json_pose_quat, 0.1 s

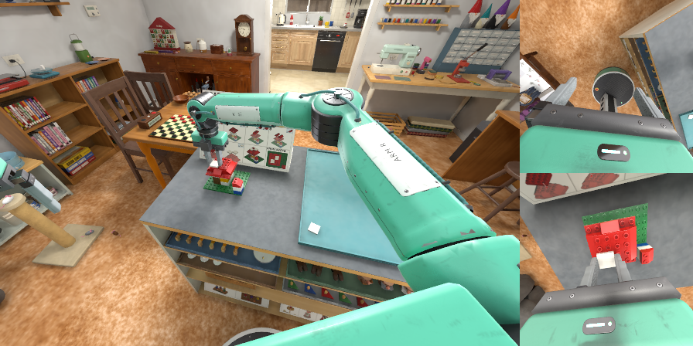R 700 28 112, 0 0 -100, -44 -90 0, 31. L 416 380 264, -1 0 -100, 39 -92 0, 110. Base. Camera 136 -16 560, 71 -16 -68, -22 -98 0
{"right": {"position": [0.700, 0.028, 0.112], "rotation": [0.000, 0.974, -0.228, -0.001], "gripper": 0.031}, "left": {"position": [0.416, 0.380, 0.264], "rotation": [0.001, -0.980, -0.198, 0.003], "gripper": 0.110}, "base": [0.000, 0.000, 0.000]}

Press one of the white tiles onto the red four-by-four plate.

{"right": {"rotation": [0.001, 0.974, -0.228, -0.002], "gripper": 0.041}}
